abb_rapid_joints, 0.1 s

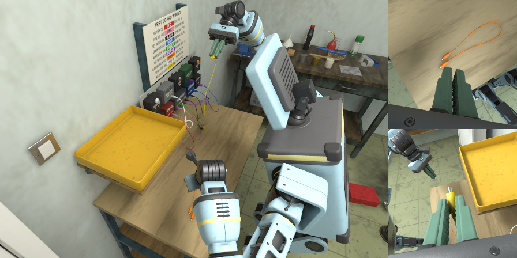R joints 148 30 -70 70 139 -83 -26, 462 -63 612, 2 83 -56, 100 -1 1, 10. L joints 118 87 -64 140 -74 83 -164, 352 299 276, 34 -28 -90, -64 -77 0, 4. Torso joints 426. Base. Camera 143 738 981, 34 -67 -66, -89 -46 1
T_ROB_R: MoveAbsJ [147.8,30.0,-69.9,69.8,139.3,-83.4,-26.5], vmax, fine, tool0;
T_ROB_R: g_MoveTo 10.1;
T_ROB_L: MoveAbsJ [118.1,87.4,-64.3,140.1,-74.1,83.0,-164.1], vmax, fine, tool0;
T_ROB_L: g_MoveTo 3.6;
Set_torso [426.4];
Set_base [0.0,0.0,0.0];

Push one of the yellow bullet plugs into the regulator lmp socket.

T_ROB_R: g_MoveTo 0.0;
T_ROB_L: g_MoveTo 6.8;
Set_base [0.1,0.0,0.0];
